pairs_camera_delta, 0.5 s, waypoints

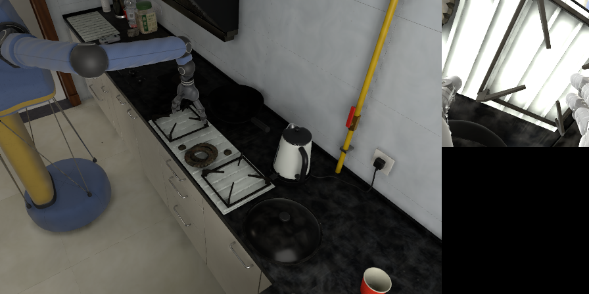R -155 -164 1681, -1 72 70, -84 -38 38, 147, tips 0 -85 177, 15 84 178, -15 84 178. Base. Camera 1114, -1 -74 -68

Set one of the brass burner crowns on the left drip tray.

position x=+45 y=+129 z=-140 rotation rx=-1.2 ry=-5.2 rz=-6.2 thumb thumb_x=+0 thumb_y=+0 thumb_z=+0 index index_x=+0 index_y=+0 index_z=+0 middle middle_x=+0 middle_y=+0 middle_z=+0 | base forward=+0 left=+0 turn_left=+0.0
